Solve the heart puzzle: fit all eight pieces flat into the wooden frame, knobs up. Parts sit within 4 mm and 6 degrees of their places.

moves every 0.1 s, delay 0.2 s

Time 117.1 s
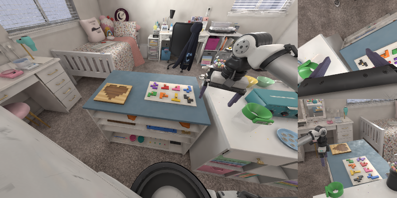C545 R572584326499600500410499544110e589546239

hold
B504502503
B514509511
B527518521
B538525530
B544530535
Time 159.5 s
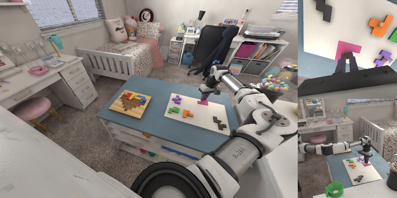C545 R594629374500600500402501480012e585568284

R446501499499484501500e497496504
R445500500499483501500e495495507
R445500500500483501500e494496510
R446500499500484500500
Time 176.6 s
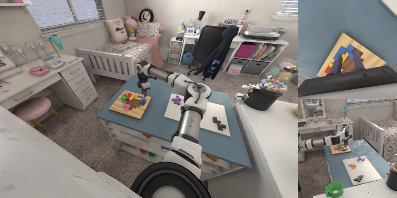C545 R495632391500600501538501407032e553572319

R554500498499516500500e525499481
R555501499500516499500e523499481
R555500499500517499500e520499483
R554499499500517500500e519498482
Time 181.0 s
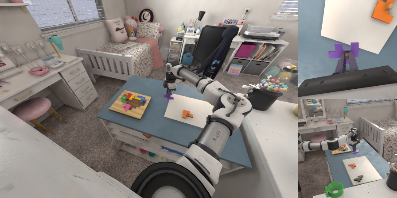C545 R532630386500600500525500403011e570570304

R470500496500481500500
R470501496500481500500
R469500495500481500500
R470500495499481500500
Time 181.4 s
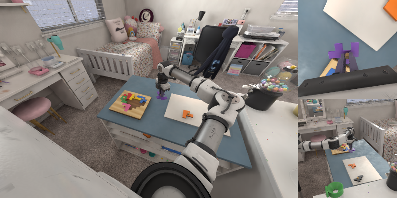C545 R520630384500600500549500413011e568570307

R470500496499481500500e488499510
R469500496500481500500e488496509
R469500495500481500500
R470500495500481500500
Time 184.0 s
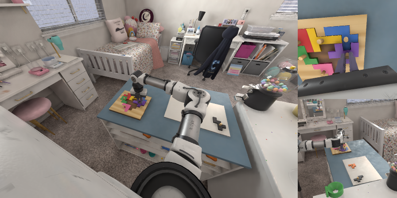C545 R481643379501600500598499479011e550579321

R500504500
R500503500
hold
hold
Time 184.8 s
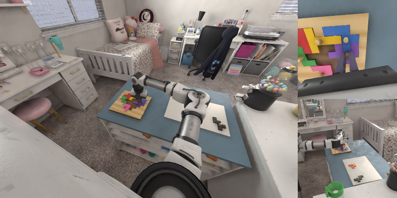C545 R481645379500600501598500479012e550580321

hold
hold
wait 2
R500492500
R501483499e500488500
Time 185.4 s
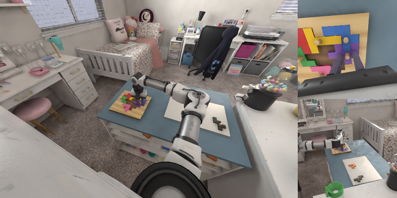C545 R481646379500600501598500479031e550580321

R509474497e506482496
R519471495
R533478490
R544488487499500500500e534494476
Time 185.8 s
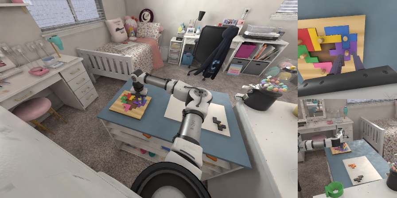C545 R484636378500600501598500479031e554573318

R550496485e536497472
R551500485e534497470
R551501485e532498468
R550500485
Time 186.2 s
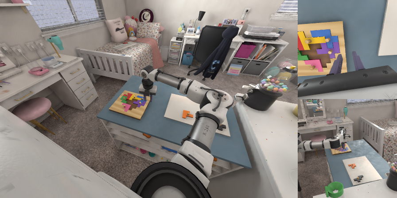C545 R503633373500600500598500479031e568572306

R550499485
R551500485e526500465
R551501485e522499467
R551500485e519500468
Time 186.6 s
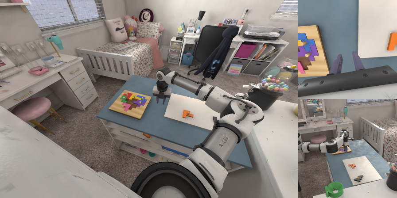C545 R522632367500600501598500479031e578572295

R550500485e517502468
R550500485e515500468
R548501486e513500469
R545502487e510502474
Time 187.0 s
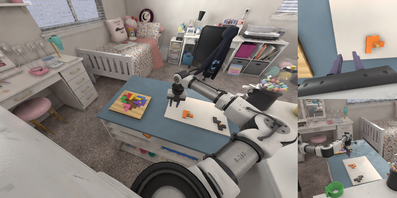C545 R547632359500600500598500479031e588573276

R538507489e507504480
R529511491e505505485
R518513495
R508512498
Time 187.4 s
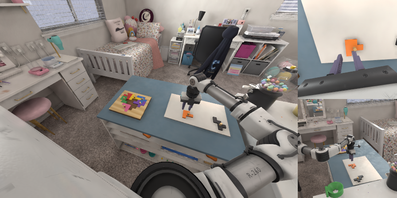C545 R565634354500600500598500479031e592574266

R502510499
R501505500
R500502500
hold
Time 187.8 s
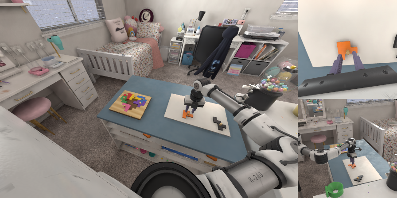C545 R568639353500600500598500479031e592577265

hold
hold
R500506500
R500513500
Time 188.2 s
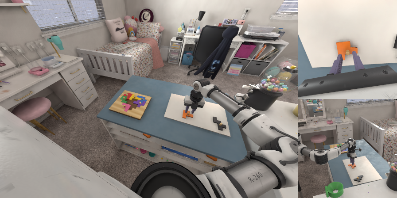C545 R568639353500600500598500479031e592577265

R500514500
R500511500
hold
R500502500
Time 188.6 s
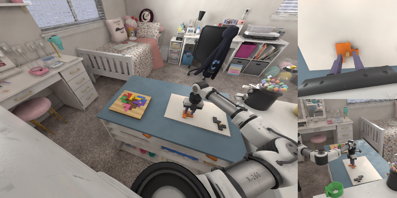C545 R568645353500600500598500479031e592580265

hold
hold
R500500500500500500468
hold
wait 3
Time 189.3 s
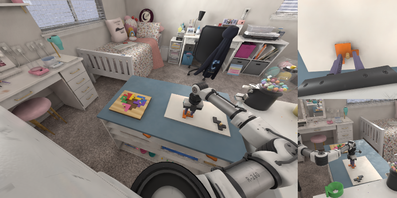C545 R568645353500600501598500479030e592580265

hold
hold
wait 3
R500491500
R499481500
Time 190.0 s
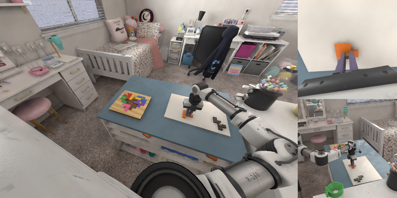C545 R568645353500600501598500479012e592580265

R494470501500502500500e499482502
R487464503500506500500e497476506
R474472505500511500500
R462485507500516500500
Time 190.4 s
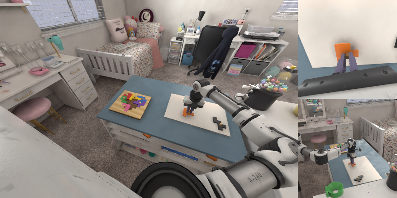C545 R567638353500600501598500478011e592576266

R458494508500519500500
R457498508500519500500e490496525
R457500508500519501500e489494525
R457501508500519501500e488495525
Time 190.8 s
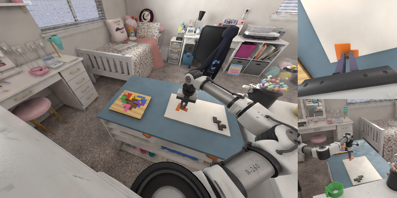C545 R550629356501600500589500454011e589570276

R457501508500519500500e486497527
R457500508501519500500e485496526
R457500508501519500500
R458500508500519501500
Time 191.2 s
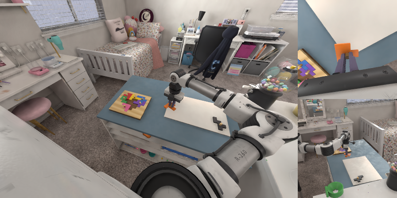C545 R531630360501600500572499431011e583568287

R458500508500519501500
R457500508500519500500e478495527
R457500507501519500500e476494527
R457500507501519500500e475496526
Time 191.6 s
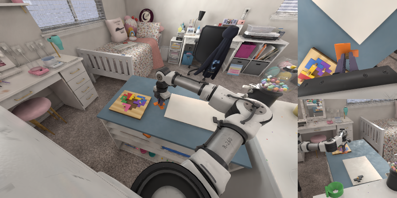C545 R515629363500600500552500415011e577568296

R457500508500520501500e473498526
R457500508500519501500e471497525
R457500508501519500500
R457500508501519500500
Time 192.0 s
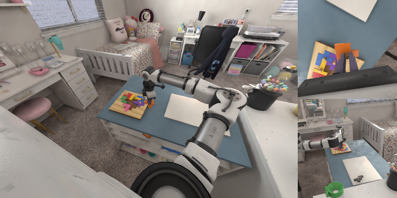C545 R494630367500600500522500402011e563566311

R459500508500518500500
R461501507500517501500e470499518
R465505506501516501500
R472508505501513500500
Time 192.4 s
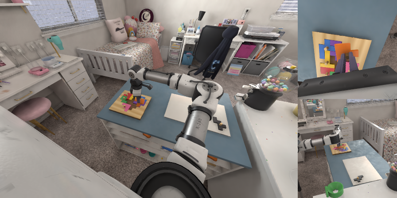C545 R476630370501600499494500400011e549566320

R483512503500508500500
R492514502
R497510500500501500500
R499505500
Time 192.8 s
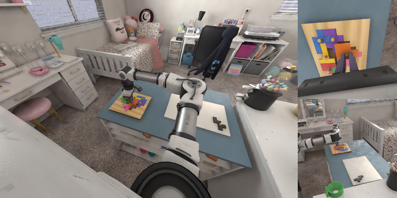C545 R466634372500600500478500403011e542569324

R500502500
R500501500
hold
hold
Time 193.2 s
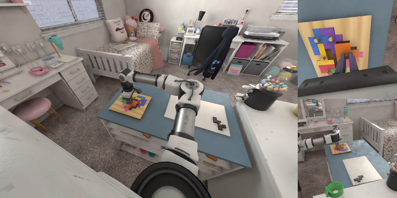C545 R465636372501600500477500403011e542570324

hold
R500506500
R500512501500499500500
R501514501e501505500
R501512500e500501500
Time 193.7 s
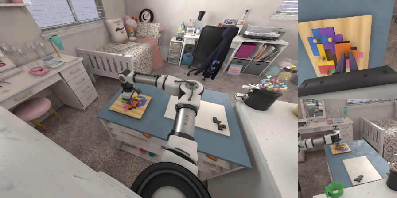C545 R465639372500600500478500402011e542571325

R500509500e500502500
R500507500
R500506500
R500506500
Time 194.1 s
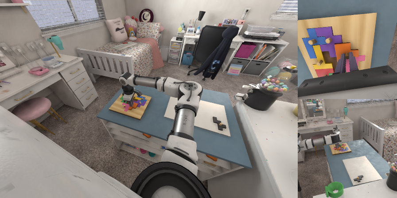C545 R465643372500600500478500402011e541572325

R500504500
R500502500
R500502499
hold
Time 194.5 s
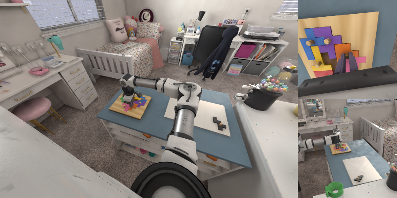C545 R465645373500600500478500402011e541573325

hold
R500502500500500500520
hold
hold
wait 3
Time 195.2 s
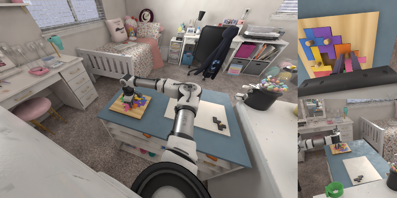C545 R465645372500600500478500402032e541574325

hold
hold
R500491500
R502482499
R510474497
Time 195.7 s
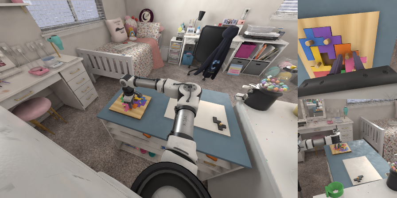C545 R465644372500600500478500402031e542573325

R521472494e519483489
R535479490e532484481
R547489487e539491476
R552496486e543496471
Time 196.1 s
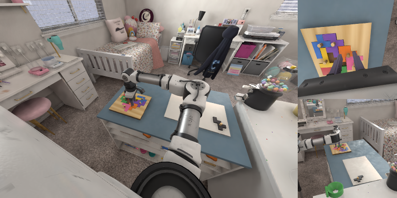C545 R474633370500600500478501402031e550567320

R553499486e541498469
R552500486e537498468
R552500486e535499466
R553500486e533499464
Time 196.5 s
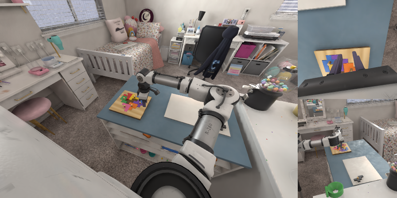C545 R497632364500600501478501402031e567566306

R553500486e530499463
R552500486e527500463
R552500485e525501461
R553500485e522501461
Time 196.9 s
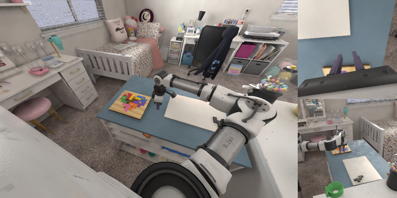C545 R520632357500600501478501402031e581566290

R553500486e519501462
R553500486e516501463
R553501486e513501465
R552500486e511502466
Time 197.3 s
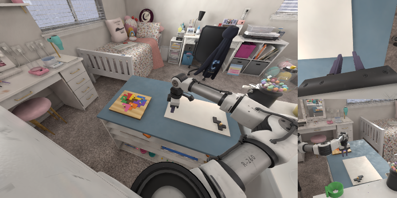C545 R543632351500600501478501402031e589566273

R552500486e509501467
R553500486e507501469
R553500485e505501473
R552500485e504502475
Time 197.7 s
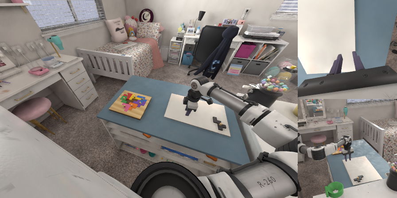C545 R566632345500600501478501402031e593567258

R552500486e503503478
R553500486e502502482
R552500485
R550500486
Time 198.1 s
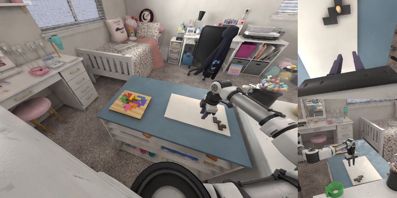C545 R589632338500600501478501402031e594568247

R548502487499500499500e501504492
R541506489e500502494
R532510491e501506497
R519513495e501508499
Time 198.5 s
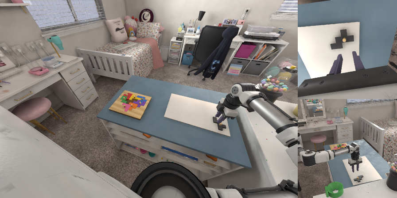C545 R609633332500600500478500402031e595570243

R509513498e500506498
R503511499e500504499
R501505500
hold
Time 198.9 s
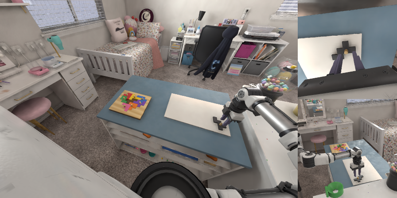C545 R614638331500600500478500402031e595572242

hold
hold
hold
R500507502
R501513504
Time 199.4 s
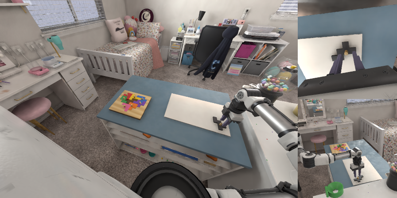C545 R614639331501600500478500402031e595572242

R500515503
R500512501
R500507500
R500502500
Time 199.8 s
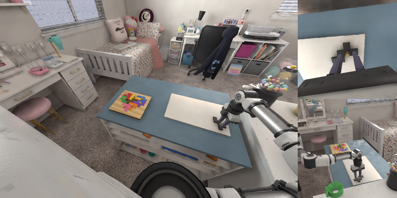C545 R615644332500600500478500402031e595576244

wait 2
R500499500500500500468
hold
R500500500
hold
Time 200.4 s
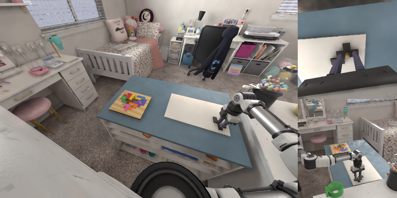C545 R615645332501600500478500402031e595576244

hold
hold
hold
hold
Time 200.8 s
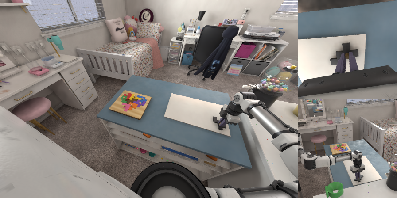C545 R615645332501600500478500402011e595576244

R500492500
R499482500
R494471502500502500500e499484500
R485466505500505500500e498479501
R470473511500509500500e498483506
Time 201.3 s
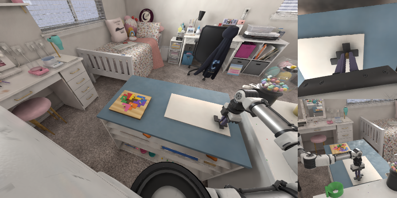C545 R614638332501600500477500403011e595573243

R456486516500513501500e498488511
R450494519500515501500
R448498519500515500500
R448500518501515500500e497495521
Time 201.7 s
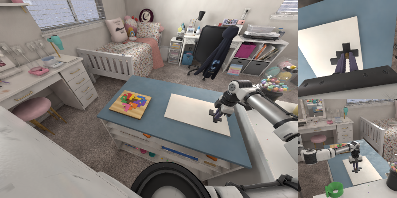C545 R597630338500600500460500408011e594567248

R448501518501515501500e496494523
R449500518500515501500e495495526
R449500519500515500500e494497529
R448500519500515500500e492497531
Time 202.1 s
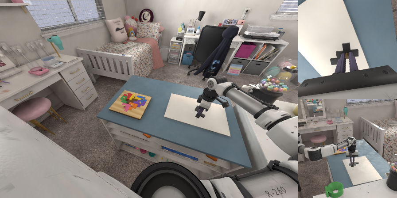C545 R574630347500600500440500420011e593565258

R448500519501515500500e490496532
R449500518501516501500e488495533
R449500518500516501500
R448500518500515500500
